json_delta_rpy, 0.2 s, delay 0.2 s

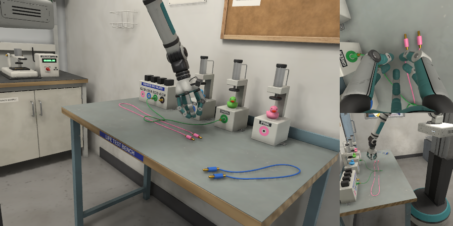R 621 -341 85, 6 -39 -92, -16 91 -39, 30, tips 0 -23 147, 22 -7 147, 14 19 147, -14 19 147, -22 -7 146. Base. Camera -247 -849 358, 78 57 -27, 60 -79 7

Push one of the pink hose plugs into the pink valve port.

{"arm": {"position": {"x": -6.4, "y": 1.0, "z": -6.7}, "rotation": {"roll": -5.3, "pitch": -0.4, "yaw": -7.5}}}
